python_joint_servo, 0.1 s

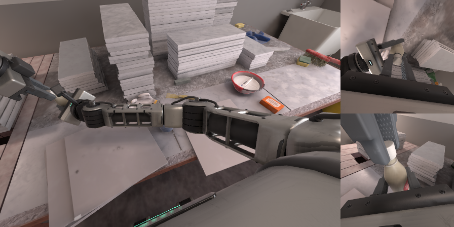R joints 53 -6 -77 69 -15 -35 46, 559 218 964, 76 60 -24, 64 -67 37, 41. L joints 56 40 -35 100 62 -101 147, 522 222 1036, 33 -19 -93, 91 34 25, 21. Torso joints 444. Base. Head -21 52. Camera 111 -27 1311, 58 -22 -78, -35 -94 0
right.servo_j([0.924, -0.101, -1.341, 1.202, -0.258, -0.603, 0.799])
right.gripper.move(0.041)
left.servo_j([0.976, 0.698, -0.605, 1.743, 1.087, -1.765, 2.560])
left.gripper.move(0.021)
torso.move(0.444)
base.move(0.000, 0.000, 0.000)
head.move(-0.361, 0.902)

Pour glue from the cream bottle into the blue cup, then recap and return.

right.servo_j([0.923, -0.100, -1.340, 1.203, -0.258, -0.602, 0.799])
right.gripper.move(0.034)
left.servo_j([0.980, 0.699, -0.600, 1.749, 1.091, -1.776, 2.578])
left.gripper.move(0.000)
